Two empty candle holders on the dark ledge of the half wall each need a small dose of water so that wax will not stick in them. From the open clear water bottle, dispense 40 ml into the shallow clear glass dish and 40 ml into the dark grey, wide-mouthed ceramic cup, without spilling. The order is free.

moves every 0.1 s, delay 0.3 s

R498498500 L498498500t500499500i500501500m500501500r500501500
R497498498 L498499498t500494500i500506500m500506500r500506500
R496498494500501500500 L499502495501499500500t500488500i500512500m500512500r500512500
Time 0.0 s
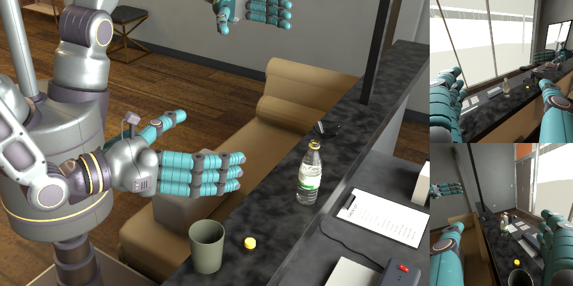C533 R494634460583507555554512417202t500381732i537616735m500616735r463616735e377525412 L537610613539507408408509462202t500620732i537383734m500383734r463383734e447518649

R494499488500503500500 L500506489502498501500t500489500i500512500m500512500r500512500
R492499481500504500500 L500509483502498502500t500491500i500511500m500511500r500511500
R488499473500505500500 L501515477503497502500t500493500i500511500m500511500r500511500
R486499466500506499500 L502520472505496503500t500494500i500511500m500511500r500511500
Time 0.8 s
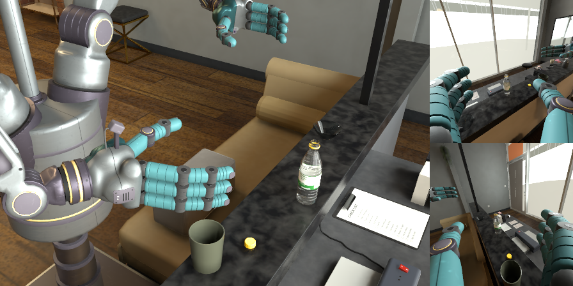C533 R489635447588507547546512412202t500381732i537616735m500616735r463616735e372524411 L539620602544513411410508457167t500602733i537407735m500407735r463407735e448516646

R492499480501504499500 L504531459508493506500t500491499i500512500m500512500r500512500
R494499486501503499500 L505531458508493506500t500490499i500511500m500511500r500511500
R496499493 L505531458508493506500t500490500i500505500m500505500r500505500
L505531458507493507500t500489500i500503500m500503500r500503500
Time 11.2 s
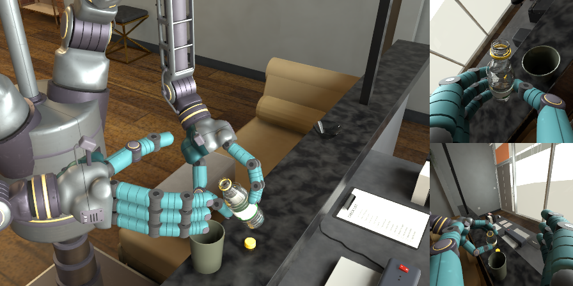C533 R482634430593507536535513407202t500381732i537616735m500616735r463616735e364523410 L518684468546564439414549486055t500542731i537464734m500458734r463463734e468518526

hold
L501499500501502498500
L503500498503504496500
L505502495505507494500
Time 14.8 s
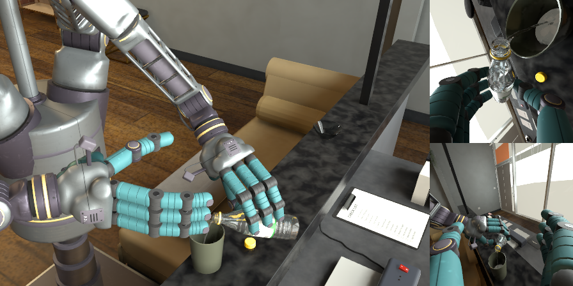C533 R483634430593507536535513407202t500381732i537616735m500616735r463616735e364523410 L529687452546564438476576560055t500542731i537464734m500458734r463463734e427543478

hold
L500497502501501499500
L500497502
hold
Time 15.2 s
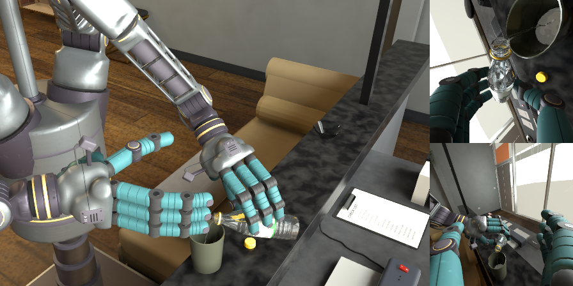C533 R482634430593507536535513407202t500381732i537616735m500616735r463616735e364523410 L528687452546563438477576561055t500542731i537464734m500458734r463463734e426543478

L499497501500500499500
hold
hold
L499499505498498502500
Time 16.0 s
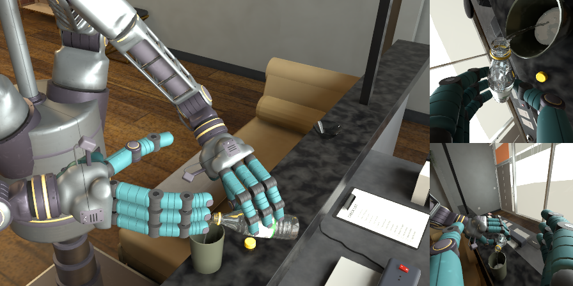C533 R482634430593507536535513407202t500381732i537616735m500616735r463616735e364523410 L528687453547564439474576559055t500542731i537464734m500458734r463463734e427543478

L493502510492490510500
L492502510492491510500
L494501510492491510500
L494500509493491510500
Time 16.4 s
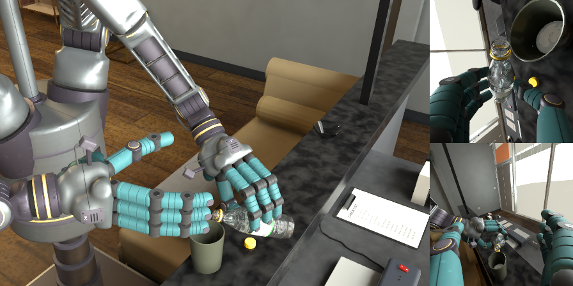C533 R483634430593507536535513407202t500381732i537616735m500616735r463616735e364523410 L526689456547563439457577547055t500542731i537464734m500458734r463463734e432540481

L495499509493490510500
L494498509492491510500
L495497509492491510500
L495494509493491510500e517487520
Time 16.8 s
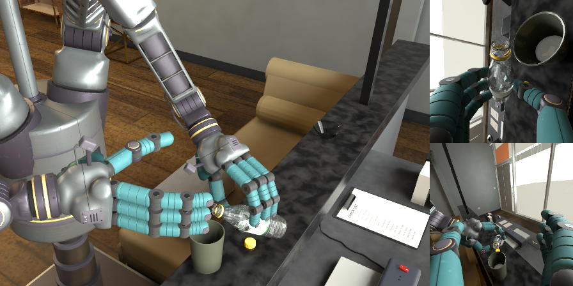C533 R483634430593507536535513407202t500381732i537616735m500616735r463616735e364523410 L524691459547564438440574531055t500542731i537464734m500458734r463463734e439537485

L495491509493491509500e514485521
L494489509493491509500
L494490509493491510500
L493490508493491510500
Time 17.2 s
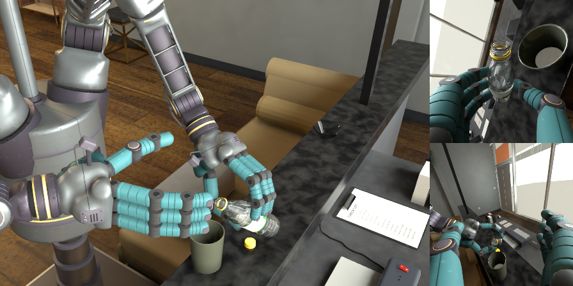C533 R483634430593507536535513407202t500381732i537616735m500616735r463616735e364523410 L522690462546564438427567513055t500542731i537464734m500458734r463463734e445533492

L493491507493491509500
L493493506494493507500
L494495505495495505500
L496496503497497503500
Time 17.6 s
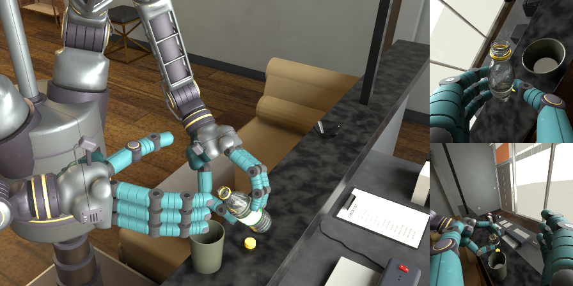C533 R483634430593507536535513407202t500381732i537616735m500616735r463616735e364523411 L520686465547564439417555494055t500542731i537464734m500458734r463463734e450524502

L498496503498498502500
hold
hold
hold
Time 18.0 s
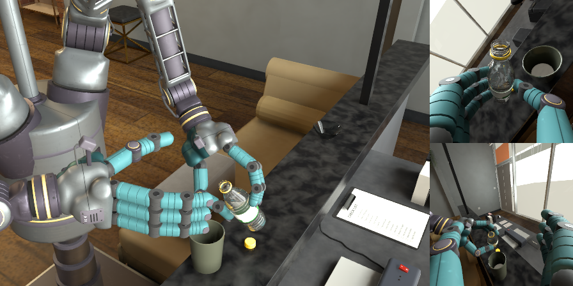C533 R483634430593507536535513407202t500381732i537616735m500616735r463616735e364523411 L518685466547564438414550486055t500542731i537464734m500458734r463463734e451523505

hold
hold
hold
hold
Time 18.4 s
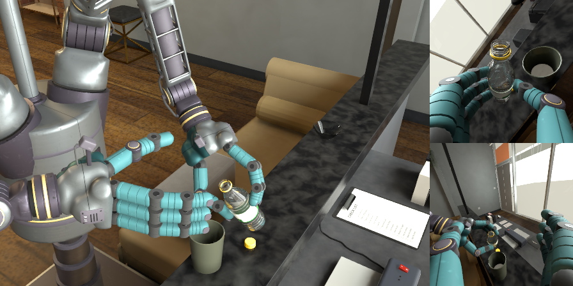C533 R483634430593507536535513407202t500381732i537616735m500616735r463616735e364523411 L518685467546564438414549486055t500542731i537464734m500458734r463463734e452523505

hold
hold
hold
L500498504499499501500
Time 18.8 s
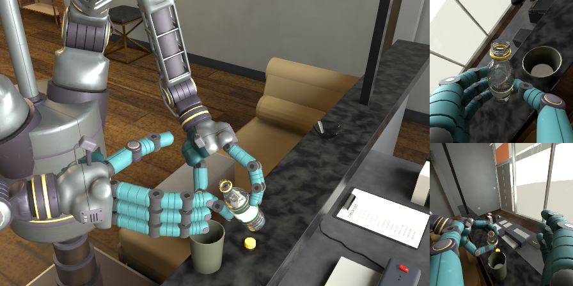C533 R482634430593507536535513407202t500381732i537616735m500616735r463616735e364523411 L518685467546564438414549486055t500542731i537464734m500458734r463463734e452523505

L502498508499498501500
L505498514498497501500
L508497519498495502500
L511497526497493503500e519500514
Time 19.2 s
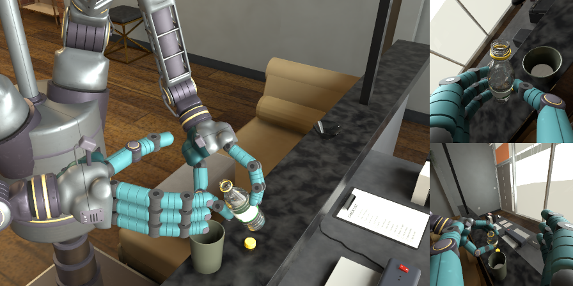C533 R482634430593507536535513407202t500381732i537616735m500616735r463616735e364523411 L518685467546564438414548485055t500542731i537464734m500458734r463463734e452523505

L514497531496492504500e523500518
L517498538495490504500e526501521
L520498542496489504500
L522495547496489503500
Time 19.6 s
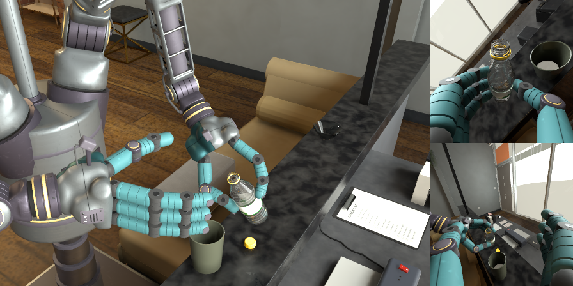C533 R482634430593507536535513407202t500381732i537616735m500616735r463616735e364523411 L523685475549563440414545476055t500542731i537464734m500458734r463463734e457522509

L523494550497489503500
L523495551497489502500
L524495551498489501500e520501525
L524495550499489500500e518501525
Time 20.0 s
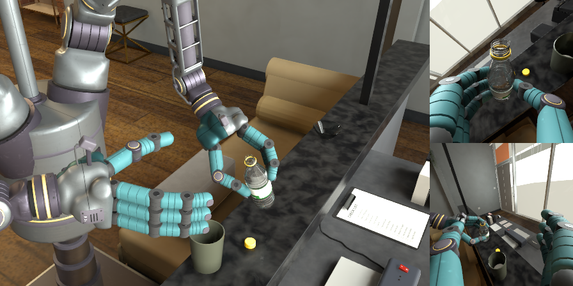C533 R483634430593507536535513407202t500381732i537616735m500616735r463616735e364523411 L532685492554563444416538461055t500542731i537464734m500458734r463463734e467522518

L525493550499489500500e515501524
L524493550499490500500
L524493550499490499500
L523494550500490499500
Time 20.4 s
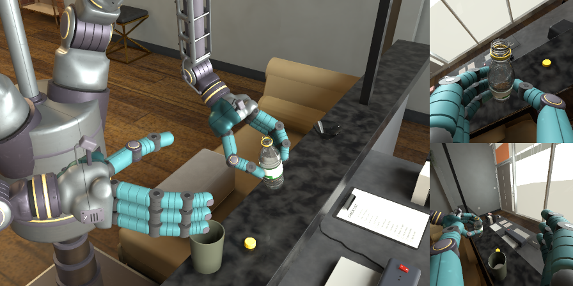C533 R483634430593507536535513407202t500381732i537616735m500616735r463616735e364523410 L544683516562562452424535446055t500542731i537464734m500458734r463463734e477522532

L523494550500490499500
L524493549500490499500
L524493550500490499500
L523493550500490499500e508501520
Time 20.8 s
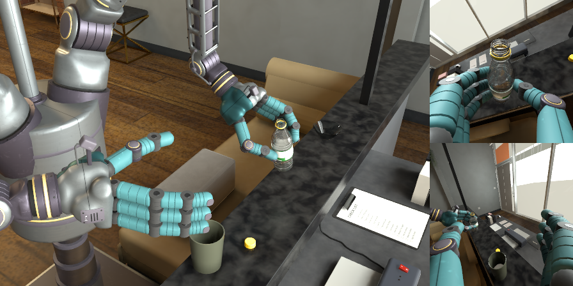C533 R483634430593507536535513407202t500381732i537616735m500616735r463616735e364523410 L554682534567561459430534437055t500542731i537464734m500458734r463463734e482522540

L523493550500490499500e507501520
L523492550500490499500e507502517
L524492549501490499500e507503514
L523493549501490499500
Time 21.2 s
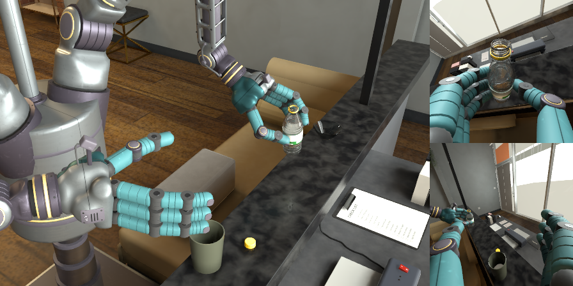C533 R483634430593507536535513407202t500381732i537616735m500616735r463616735e364523410 L565680554573561468440534428055t500542731i537464734m500458734r463463734e486522549

L523494548501490499500
L523493549501490499500
L523494549501491499500
L523494549502491498500
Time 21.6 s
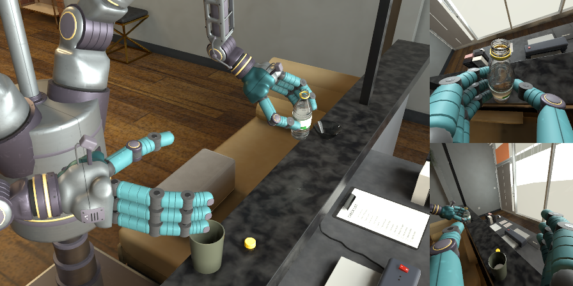C533 R483634430593507536535513407202t500381732i537616735m500616735r463616735e364523410 L578678577577560479451534419055t500542731i537464734m500458734r463463734e490523559

L523495549502491498500
L524495548502491498500
L523497548502491499500
L523499548503491499500e513515506
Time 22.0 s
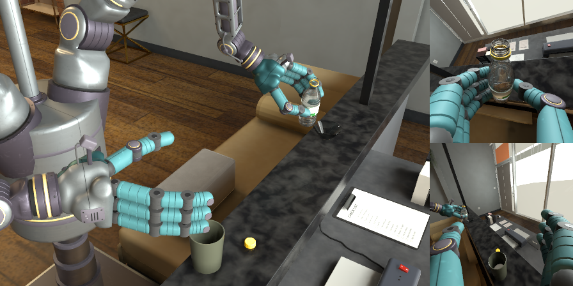C533 R483634431593507536535513407202t500381732i537616735m500616735r463616735e364523410 L589677598580559489462535414055t500542731i537464734m500458734r463463734e494526565

L523500548504492499500e514518505
L522502545505493499500e516522502
L519506540506495499500e518525499
L515512531507497499500e520530494
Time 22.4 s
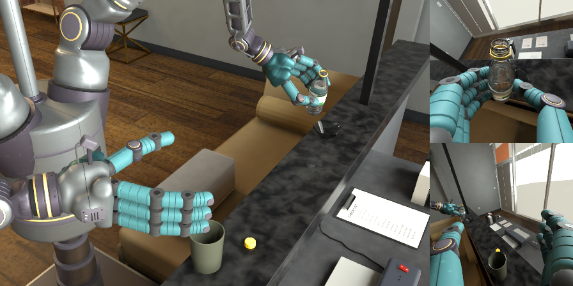C533 R483634431593507536535513407202t500381732i537616735m500616735r463616735e364523410 L600678619581559499472537412055t500542731i537464734m500458734r463463734e499532570

L511517524509499499500e520533490
L507517517508500499500e518532489
L505513512507501500500
L502507508505501500500
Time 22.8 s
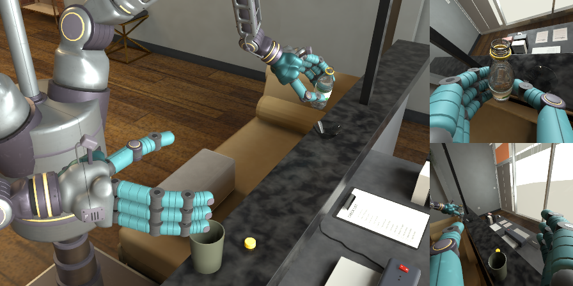C533 R483634431593507536535513407202t500381732i537616735m500616735r463616735e364523410 L607683632581559506475543413055t500542731i537464734m500458734r463463734e504539571

L500504504504500500500
L499500501
hold
hold
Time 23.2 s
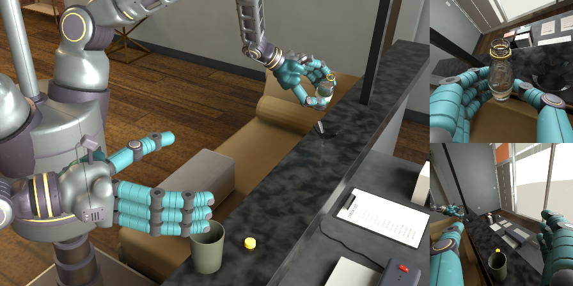C533 R483634431593507536535513407202t500381732i537616735m500616735r463616735e364523411 L610689638581558509473550418055t500542731i537464734m500458734r463463734e510549570

hold
hold
hold
L497496499
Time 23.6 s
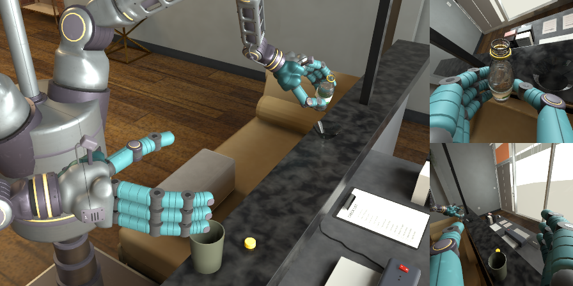C533 R483634431593507536535513407202t500381732i537616735m500616735r463616735e364523410 L610690638581558510474551418055t500542731i537464734m500458734r463463734e510550568

L497495498
hold
hold
hold
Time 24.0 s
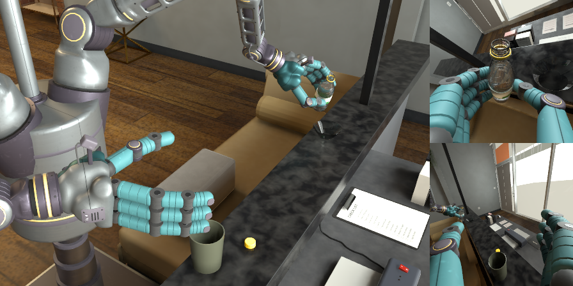C533 R483634431593507536535513407202t500381732i537616735m500616735r463616735e364523410 L610689638581558511474551418055t500542731i537464734m500458734r463463734e510550568

L498497498502502500500
L498498497505504501500
L499499497509506501500
L501500497511507501500
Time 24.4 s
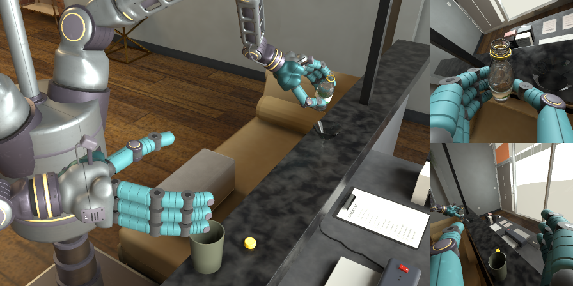C533 R483634431593507536535513407202t500381732i537616735m500616735r463616735e364523410 L610689637581558510473552419055t500542731i537464734m500458734r463463734e510550568

L503501497512508502500
L504501499512508502500
L503502500512508501500
L503503500512508501500
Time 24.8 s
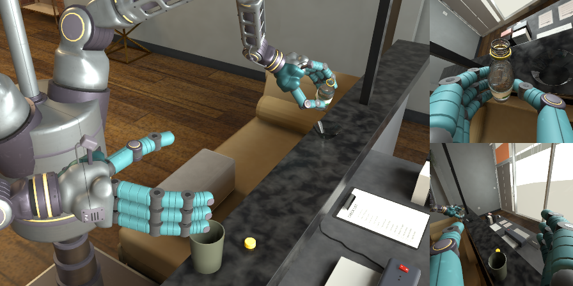C533 R483634431593507536535513407202t500381732i537616735m500616735r463616735e364523410 L611691636580558510464562430055t500542731i537464734m500458734r463463734e512555562

L504503499512509501500
L505503500513508501500
L505503500513508501500
L505503499513508501500
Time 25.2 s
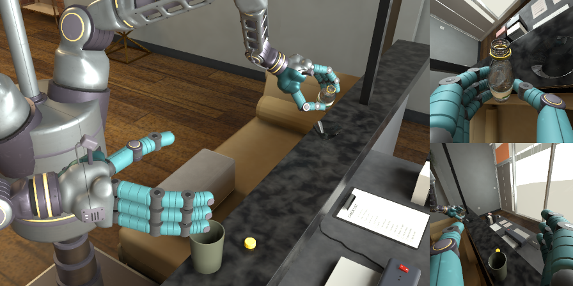C533 R483634431593507536535513407202t500381732i537616735m500616735r463616735e364523411 L613693636580559510455571445055t500542731i537464734m500458734r463463734e513560558

L505503499513508501500
L506504498513509501500
L506503498513509501500
L506503499513508501500
